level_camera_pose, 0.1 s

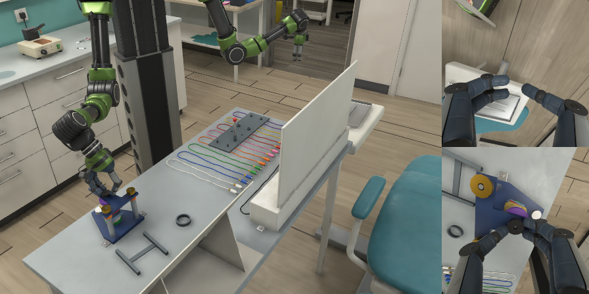R -383 774 935, -1 100 1, -96 -1 29, 22, tips 0 -19 146, 12 21 147, -12 19 146. L 371 727 1882, 0 100 -1, 34 0 94, 17, tips 0 18 130, 12 -17 131, -12 -16 130. Base. Camera 909, -2 55 83, 100 3 0
R404693484499600501404499529022t500500500i500500500m500500500 L593682720500600499534500594017t500500500i500500500m500500500 B500500500

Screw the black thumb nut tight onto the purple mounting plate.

R405693484500600500434500575000t500525486i500477491m500479492 L593682720500600499534501594017t500499500
